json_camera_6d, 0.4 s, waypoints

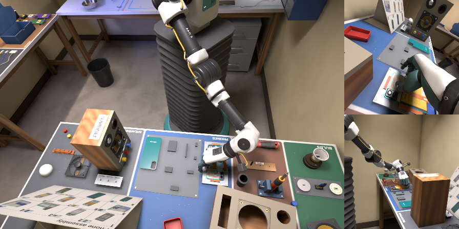R 158 243 839, -3 77 63, -99 -13 11, 26, tips 13 21 123, 15 80 125, 6 43 74, -10 40 66, -21 39 59. Base. Camera 867, -9 -58 -81
{"arm": {"position": [0.158, 0.243, 0.839], "rotation": [-0.169, 0.621, -0.765, -0.985, -0.132, 0.110], "gripper": 0.026, "thumb": [0.013, 0.021, 0.123], "index": [0.015, 0.080, 0.125], "middle": [0.006, 0.043, 0.074], "ring": [-0.010, 0.040, 0.066], "little": [-0.021, 0.039, 0.059]}, "base": [0.000, 0.000, 0.000]}

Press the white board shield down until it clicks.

{"arm": {"position": [0.149, 0.239, 0.843], "rotation": [-0.166, 0.629, -0.759, -0.984, -0.157, 0.085], "gripper": 0.068, "thumb": [0.019, -0.017, 0.121], "index": [0.015, 0.090, 0.125], "middle": [0.006, 0.043, 0.075], "ring": [-0.010, 0.040, 0.066], "little": [-0.021, 0.039, 0.059]}, "base": [0.000, 0.000, 0.000]}
